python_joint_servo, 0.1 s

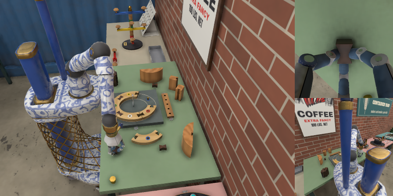R joints 43 47 -26 109 37 33 -34, 254 -395 23, 0 0 -100, 50 -87 0, 15, tips 0 -14 146, 14 8 146, -13 8 147. Torso joints 584. Base. Camera 355 -1145 1068, 8 74 -67, 99 -13 -2
arm.servo_j([0.755, 0.815, -0.454, 1.903, 0.641, 0.573, -0.591])
arm.gripper.move(0.015)
arm.move_thumb(0.000, -0.014, 0.146)
arm.move_index(0.014, 0.008, 0.146)
arm.move_middle(-0.013, 0.008, 0.147)
torso.move(0.584)
base.move(0.000, 0.000, 0.000)

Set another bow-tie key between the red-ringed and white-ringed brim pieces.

arm.servo_j([0.752, 0.808, -0.458, 1.904, 0.637, 0.578, -0.588])
arm.gripper.move(0.000)
arm.move_thumb(0.000, 0.004, 0.135)
arm.move_index(-0.009, -0.005, 0.130)
arm.move_middle(0.010, -0.006, 0.129)
